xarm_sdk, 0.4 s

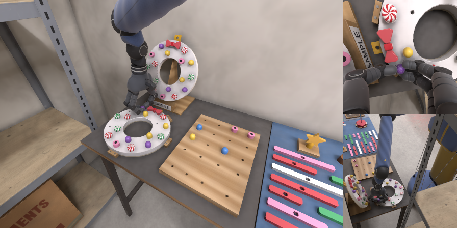R 836 236 825, -3 3 -100, -94 34 4, 9, tips 0 -18 157, 15 14 159, -15 15 159. Base. Camera 366 -138 1263, 70 34 -62, 43 -90 -1
arm.set_servo_cartesian([836.3, 235.7, 824.8, 177.6, 0.7, -109.8])
arm.set_gripper_position(53)
arm.move_thumb(0.0, -17.7, 157.1)
arm.move_index(15.2, 13.7, 158.6)
arm.move_middle(-15.2, 14.8, 159.0)
base.move(0.0, 0.0, 0.0)

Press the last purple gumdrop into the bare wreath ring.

arm.set_servo_cartesian([836.3, 234.3, 821.9, 177.5, 0.5, -109.7])
arm.set_gripper_position(46)
arm.move_thumb(0.0, -18.5, 156.9)
arm.move_index(15.2, 14.9, 158.5)
arm.move_middle(-15.2, 16.0, 159.0)
base.move(0.0, 0.1, 0.0)
